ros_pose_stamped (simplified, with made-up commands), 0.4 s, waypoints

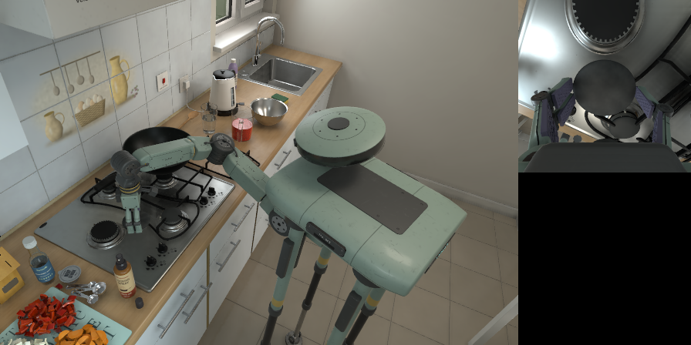R 584 407 992, 0 0 -100, 83 -55 0, 93. Base. Camera -252 749 1934, 50 -59 -63, -70 -71 10
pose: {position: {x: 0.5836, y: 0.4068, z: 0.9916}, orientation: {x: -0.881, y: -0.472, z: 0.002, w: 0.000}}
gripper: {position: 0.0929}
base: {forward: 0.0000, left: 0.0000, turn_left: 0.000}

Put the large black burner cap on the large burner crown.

pose: {position: {x: 0.6185, y: 0.4584, z: 0.9859}, orientation: {x: -0.882, y: -0.472, z: 0.001, w: 0.001}}
gripper: {position: 0.0821}
base: {forward: 0.0001, left: -0.0001, turn_left: 0.000}
